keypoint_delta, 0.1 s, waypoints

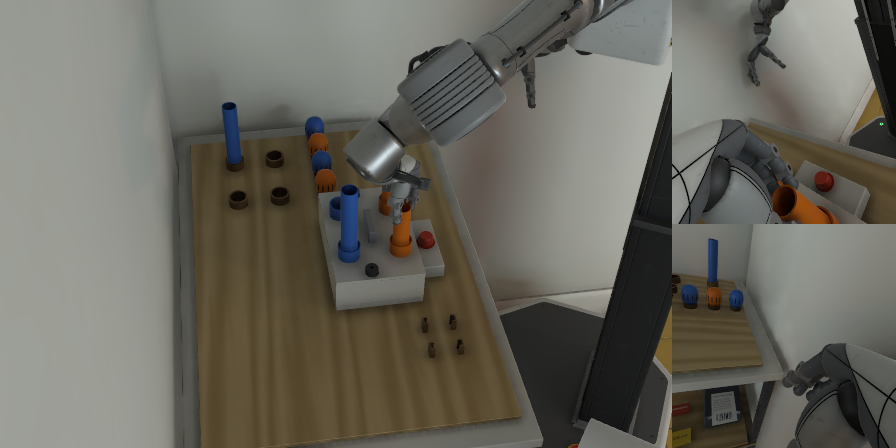R 369 1179 1704, -17 94 -28, -87 -1 49, 104, tips 9 -10 133, 25 112 135, 7 113 135, -11 113 131. L 110 1097 1231, 1 100 0, -38 0 -93, 26, tips 15 -28 133, 27 -70 136, 7 -70 135, -11 -46 60. Base. Camera 2079, -1 68 74, 100 1 0

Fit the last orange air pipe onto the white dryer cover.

R500500500500500500500500500t500500500i500500500m500500500r500500500 L500480500493501488502500514t499507500i499490499m500490500r500502505 B500500500
